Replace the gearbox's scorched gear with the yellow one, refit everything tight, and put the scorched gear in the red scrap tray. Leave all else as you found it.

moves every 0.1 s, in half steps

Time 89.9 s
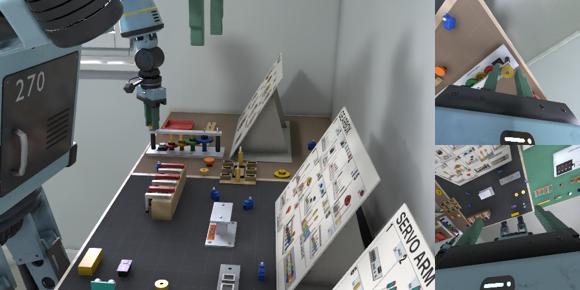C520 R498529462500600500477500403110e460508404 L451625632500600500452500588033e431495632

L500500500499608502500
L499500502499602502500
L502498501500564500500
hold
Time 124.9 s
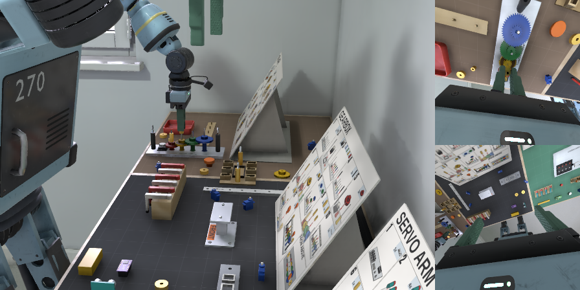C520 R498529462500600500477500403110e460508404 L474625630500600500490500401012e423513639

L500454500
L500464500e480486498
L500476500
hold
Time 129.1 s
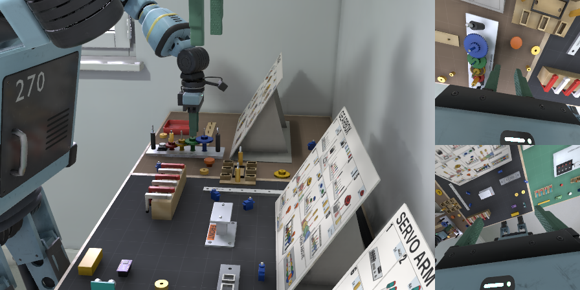C520 R498529462500600500477500403110e460508404 L486621611500600500490500401031e430521639

L531494584
L526498573
L517500552
L511500530
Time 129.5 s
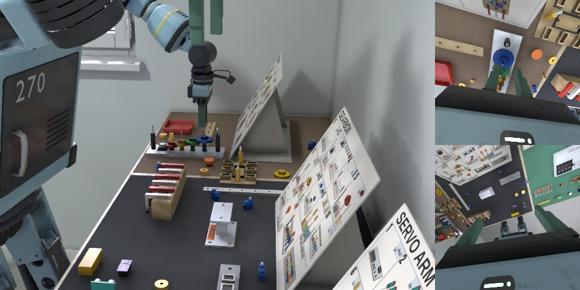C520 R498529462500600500477500403110e460508404 L491621626500600500490500401031e429520639

L505500514500500500500
L502500504
hold
hold
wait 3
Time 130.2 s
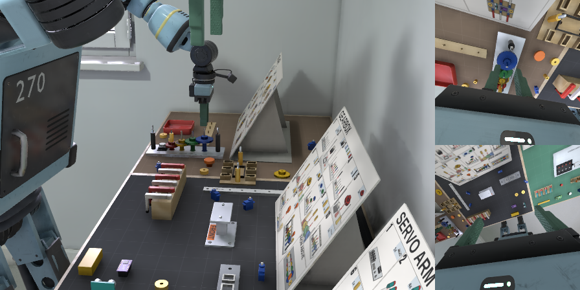C520 R498529462500600500477500403110e460508404 L492621628500600500490500401031e430521639

L500508500
L499518502
L500530503
L502536501
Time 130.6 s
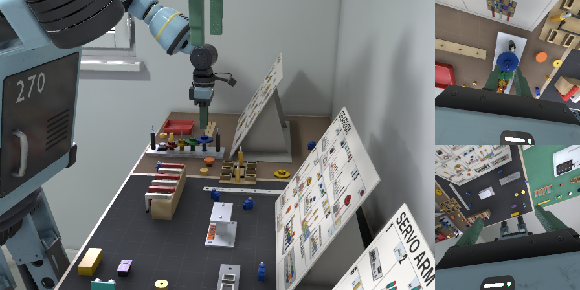C520 R498529462500600500477500403110e460508404 L492624628500600500490500401031e431522639

L500536500
L500532500
L500526500
L500518500
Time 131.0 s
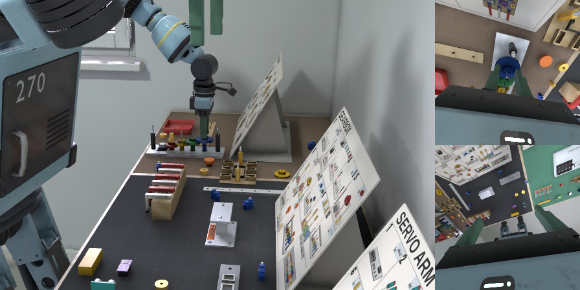C520 R498529462500600500477500403110e460508404 L492631628500600500490500401031e434526639

L500510500
hold
hold
L500500500500500500478
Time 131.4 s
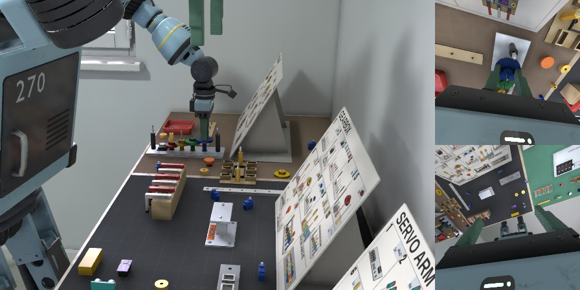C520 R498529462500600500477500403110e460508404 L492633628500600500490500401031e434527639

hold
hold
hold
L500498500
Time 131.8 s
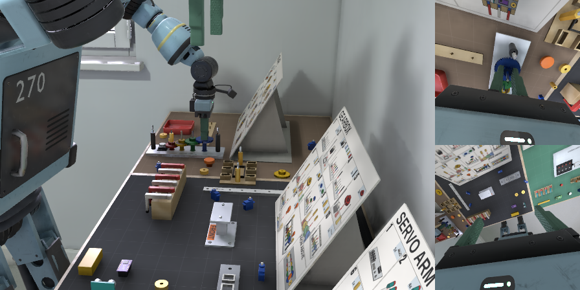C520 R498529462500600500477500403110e460508404 L492633628500600500490500401017e434527639

L500494500
L500486500
L500474500
L500462500
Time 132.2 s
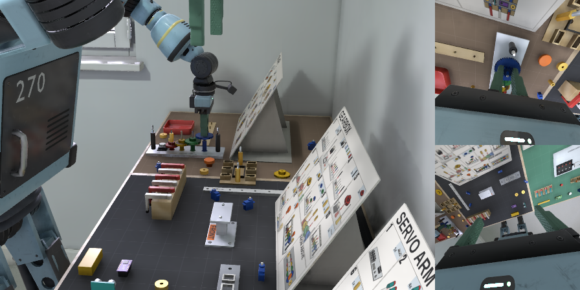C520 R498529462500600500477500403110e460508404 L492628629500600500490500401017e433525639

L500454500
L498452499
L500464500
L500478500
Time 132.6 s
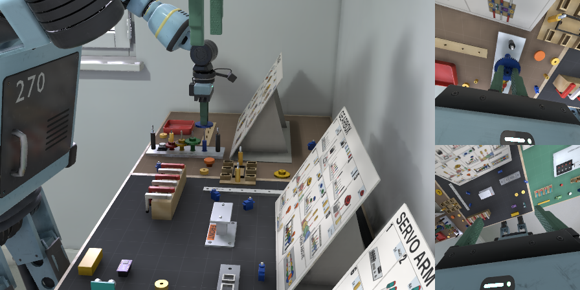C520 R498529462500600500477500403110e460508404 L492620628500600500490500401017e430520639

L500490500
L500496500
hold
hold
L495500489
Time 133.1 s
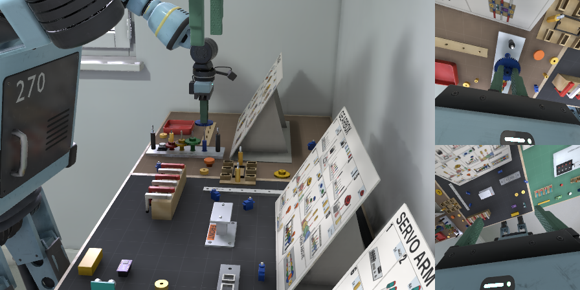C520 R498529462500600500477500403110e460508404 L492619628500600500490500401017e429519639

L489500475
L476500451
L466500434e489496502
L462504423
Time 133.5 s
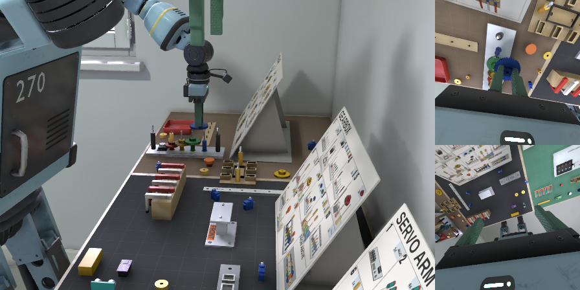C520 R498529462500600500477500403110e460508404 L487619619500600500490500401017e428518639

L462512423
L468536442
L485558467
L493578485
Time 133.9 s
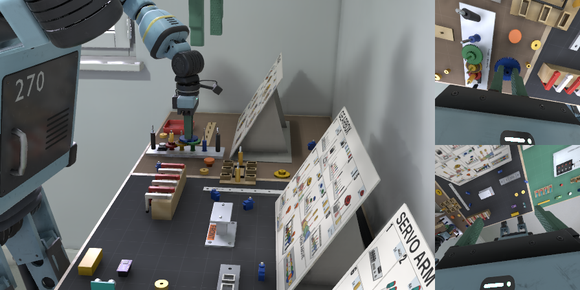C520 R498529462500600500477500403110e460508404 L481626606500600500490500401017e431522639

L498588496
L500574500
L500554500
L500534500
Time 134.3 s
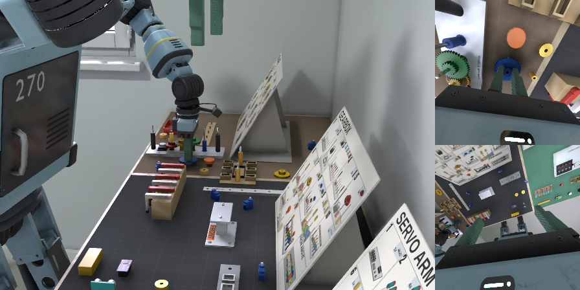C520 R498529462500600500477500403110e460508404 L480642605500600499490499401017e437531638

L500520500
L499508502
hold
hold
hold
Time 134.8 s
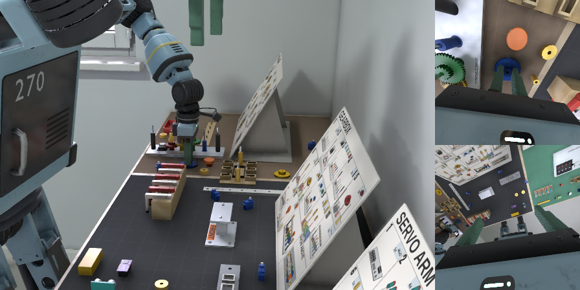C520 R498529462500600500477500403110e460508404 L480644605500600499490499401017e438533638

L500500500502502501514
hold
L500500500500500500500
hold
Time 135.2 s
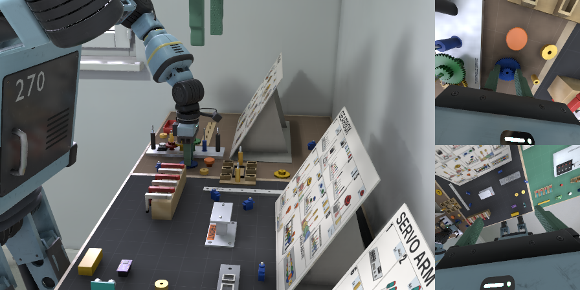C520 R498529462500600500477500403110e460508404 L480644605500600500489500401031e438533638

L500498500
L500486500
L500470500
L500446500
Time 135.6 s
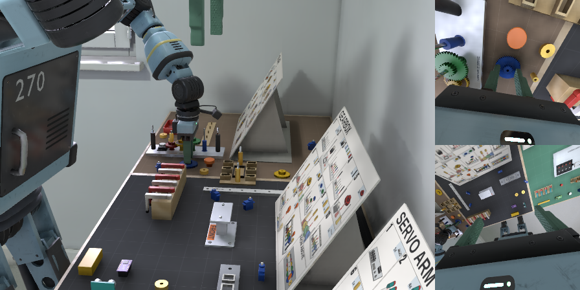C520 R498529462500600500477500403110e460508404 L480641606500600500489500401031e437531638

L500424500
L501416506
L502422518
L504448545
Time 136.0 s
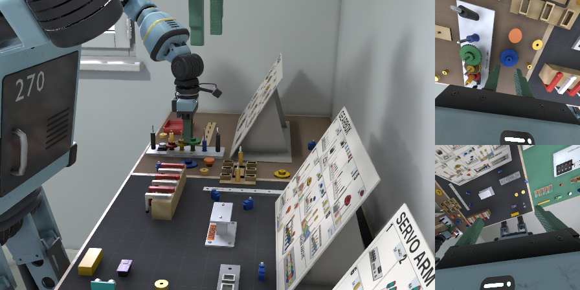C520 R498529462500600500477500403110e460508404 L480624607500600500489500401031e430520639

L506474571e470474501
L508490585
L509498583
L506500564
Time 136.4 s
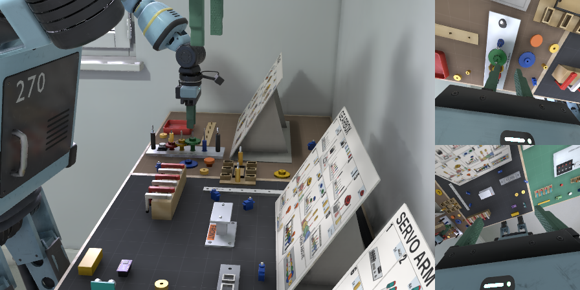C520 R498529462500600500477500403110e460508404 L482621624500600500489500401031e425516639

L502500538
L502500518
L501500506500500500500
hold
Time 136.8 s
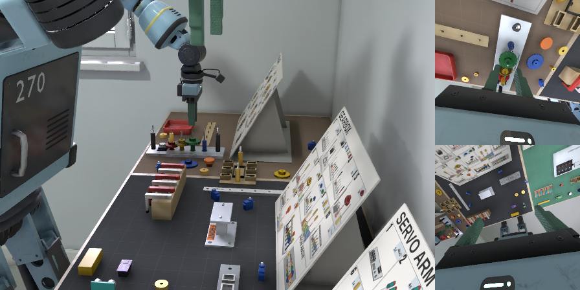C520 R498529462500600500477500403110e460508404 L483621629500600500489500401031e425515639

hold
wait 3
L500510500
L500522500
L500534500
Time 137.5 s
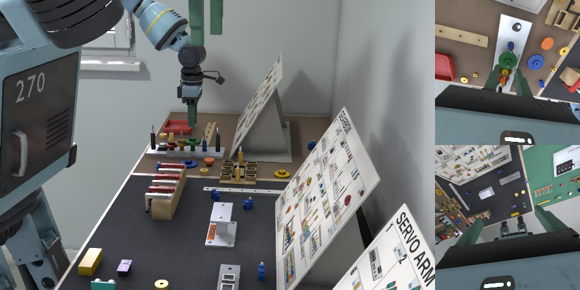C520 R498529462500600500477500403110e460508404 L483623629500600500489500401031e426516639

L500540500
L500540500
L501536498
L500528500
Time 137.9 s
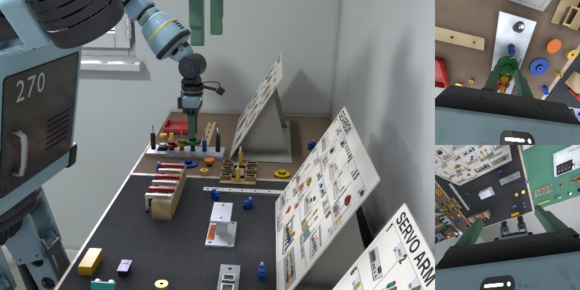C520 R498529462500600500477500403110e460508404 L483631629500600500489500401031e430521639

L498522499
L499512502
L500504500
hold
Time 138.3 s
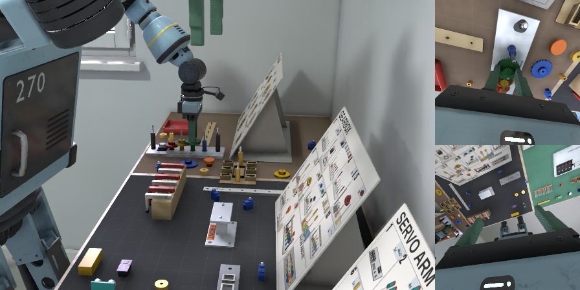C520 R498529462500600500477500403110e460508404 L483634629500600500489500401031e431523639

L500500500500500500477
hold
hold
hold
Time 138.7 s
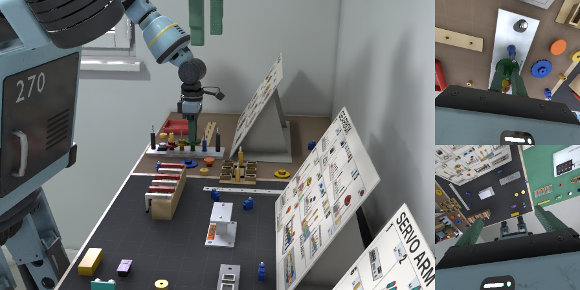C520 R498529462500600500477500403110e460508404 L483634629500600500489500401017e431523639

hold
L500494500
L500484500
L500468500
L500456500
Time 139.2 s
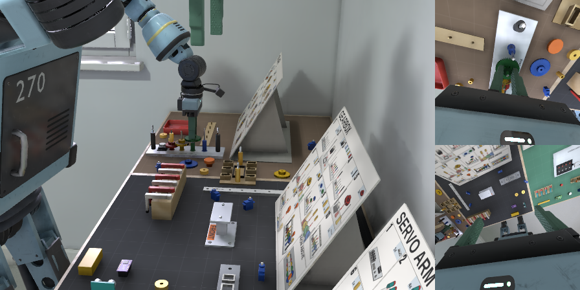C520 R498529462500600500477500403110e460508404 L483631629500600500489500401017e429520639

L500448500
L500448500
L500460500
L501474498
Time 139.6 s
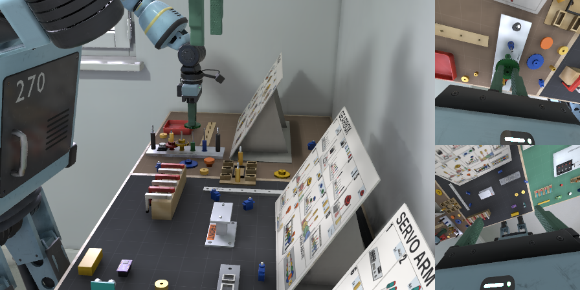C520 R498529462500600500477500403110e460508404 L483620629500600500489500401017e425515639

L500488500
L500496500
hold
hold
L491500491
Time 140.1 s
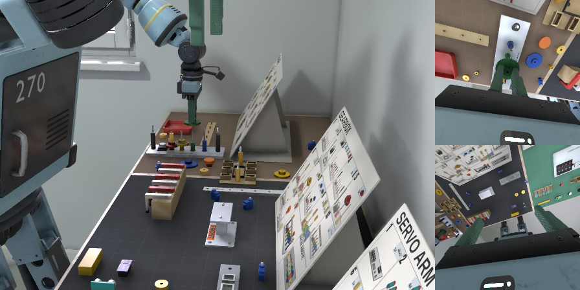C520 R498529462500600500477500403110e460508404 L483619629500600500489500401017e424514639

L482500480e487496501
L465500463
L450502447
L439506434
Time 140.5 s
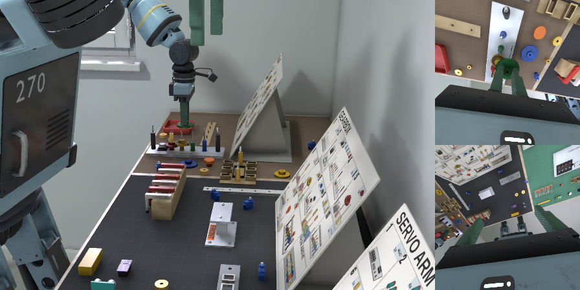C520 R498529462500600500477500403110e460508404 L475619622500600500489500401017e421511639

L439514431
L446536441
L460562456
L479580475500500500500
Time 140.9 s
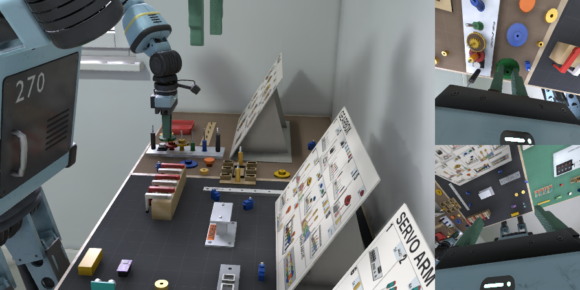C520 R498529462500600500477500403110e460508404 L464627609500600500489500401017e423513639

L491586491
L497570498
L500550500
L499532502
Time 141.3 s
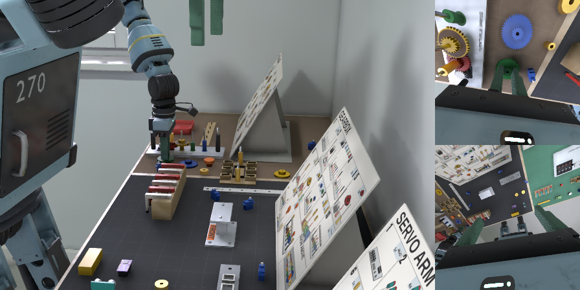C520 R498529462500600500477500403110e460508404 L463642607500600500490500401017e431524639

L499520502
hold
L501504498
hold
hold
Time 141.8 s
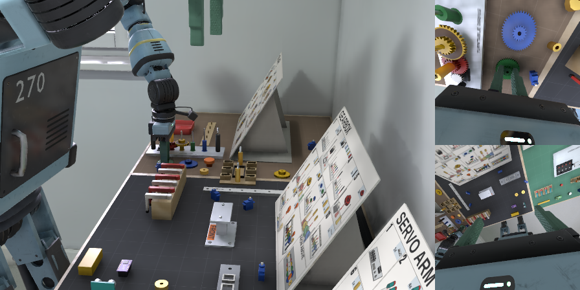C520 R498529462500600500477500403110e460508404 L462644608500600500490500401017e432525639

hold
L503502500500500500514
hold
hold
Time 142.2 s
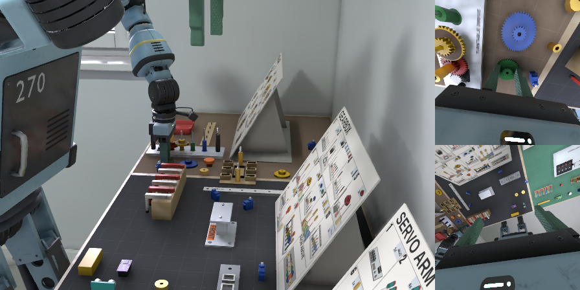C520 R498529462500600500477500403110e460508404 L463644608499600500490500401031e432526639

L500498500
L500496500
L500486500
L500470500
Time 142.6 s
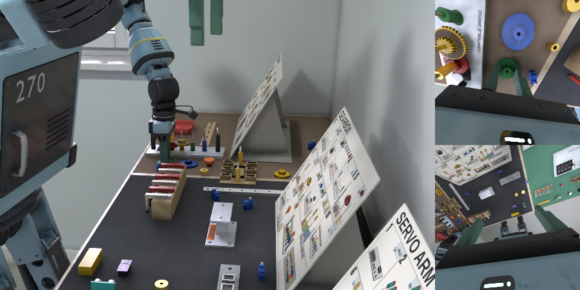C520 R498529462500600500477500403110e460508404 L463642608500600500490500401031e431525639

L500444500
L500422500e457446501
L503416507e450444498
L507424517
